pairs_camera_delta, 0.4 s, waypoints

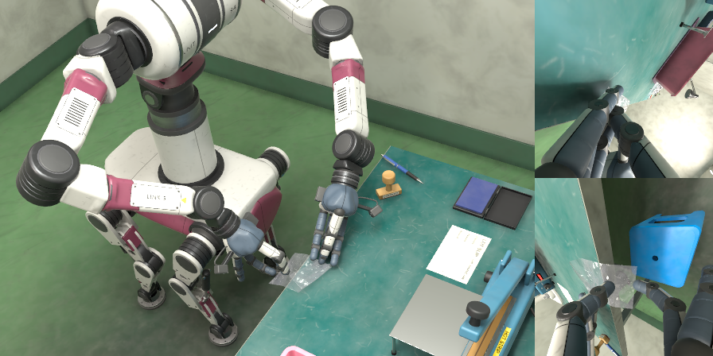R 20 200 1624, 66 64 40, -62 16 77, 26, tips 0 -22 145, 23 102 129, 0 21 146, -23 102 129. L 127 158 1590, -27 95 -17, 11 -15 -98, 0, tips 0 -21 143, 23 -10 156, 0 -30 158, -23 -9 156. Camera 1268, -12 -71 -69

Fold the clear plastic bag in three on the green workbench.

R: position x=+0 y=+0 z=+0 grip=+1 thumb thumb_x=+0 thumb_y=-1 thumb_z=+0 index index_x=+0 index_y=-1 index_z=+0 middle middle_x=+0 middle_y=+1 middle_z=+0 ring ring_x=+0 ring_y=-1 ring_z=+0 | L: position x=-1 y=+0 z=+0 rotation rx=+0.1 ry=+0.0 rz=+0.1 thumb thumb_x=+0 thumb_y=-16 thumb_z=-11 index index_x=+0 index_y=+1 index_z=+0 middle middle_x=+0 middle_y=+49 middle_z=-13 ring ring_x=+0 ring_y=+0 ring_z=+0
